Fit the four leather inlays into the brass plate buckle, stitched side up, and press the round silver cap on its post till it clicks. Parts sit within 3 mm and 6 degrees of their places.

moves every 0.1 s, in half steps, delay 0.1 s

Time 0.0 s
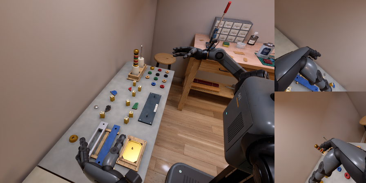C540 R571592450405515472474512596096t517487622i529606624m506607625r482607621e691628406 L478596304497516599598481506096t517513622i529394624m506393625r482393621e572619212

hold
Rm500498500
Rm500481499r501490501
Rm500456486r504458495
Ri500499500m500444464r505436468
Rm500456457r504446448
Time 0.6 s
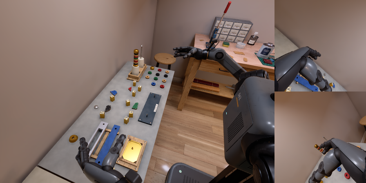C540 R571592450405515472474512596087t517487622i529606624m506576619r484581621e691628406 L478596304497516599598481506096t517513622i529394624m506393625r482393621e572619212

Rm500479467r501474452
hold
Rm500498493r500500492
Rm500500495r500500497
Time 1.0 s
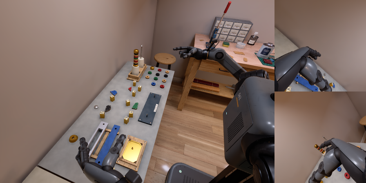C540 R571592450405515472474512596071t517487622i529605624m506544579r487540569e691628406 L478596304497516599598481506096t517513622i529394624m506393625r482393621e572619212

R500494500 L500494500
R500480500e500482500 L500480500e500482500
R500464500e500464500 L500464500e500464500
R500454500e500456502 L500454500e500454500
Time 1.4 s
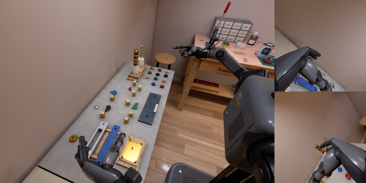C540 R571588451405515472474512596071t517487622i529605624m506544575r487540567e691626407 L478592304497516599598481506096t517513622i529394624m506393625r482393621e572618212

R500452500e499456504 L502452500e498454498
R500454500e500456502 L500452500e498456500
R500466500e501460496 L500466500e502462502
R500482500e502474491 L500482500e504476501
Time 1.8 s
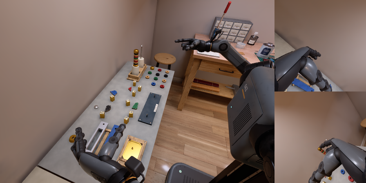C540 R571578451405515472474511596071t517487622i529605624m506544575r487540567e691616407 L478582304497516599598481506096t517513622i529394624m506393625r482393621e571607212

hold
hold
R500498500
hold
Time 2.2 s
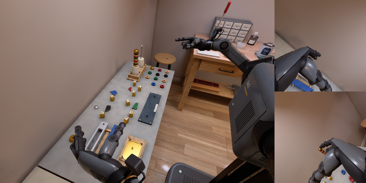C540 R571577451405515472474512596071t517487622i529605624m506544575r487540567e691613406 L478581304497516599598481506096t517513622i529394624m506393625r482393621e572604212

hold
B502500505
B508500517
B515500535
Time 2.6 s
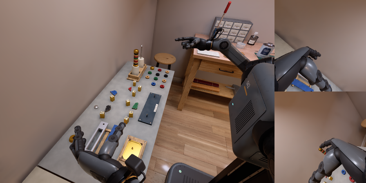C540 R570576450405515471473511596071t517487622i529605624m506544575r487540567e691613407 L478581303496516599598481507096t517513622i529394624m506393625r482393621e572604212

R492502500 L494502499 B522501551
L493504497 B527502562
R491500498 B530502566
L499500496 B530502566
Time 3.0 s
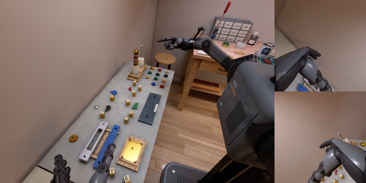C540 R539577443411515456458512590071t517487622i529605624m506544575r487540567e670613418 L472581283480516597595481523096t517513622i529394624m506393625r482393621e579604209

B528502561
B525501554
R504498501 B519501541
L502498502 B512501527
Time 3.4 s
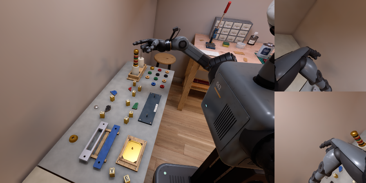C540 R507577429421515441442512581071t517487622i529605624m506544575r487540567e638612429 L470581259463516592590481540096t517513622i529394623m506393625r482393621e590605206

L505498503 B505500511
R509498502 L505496505
hold
R502500502
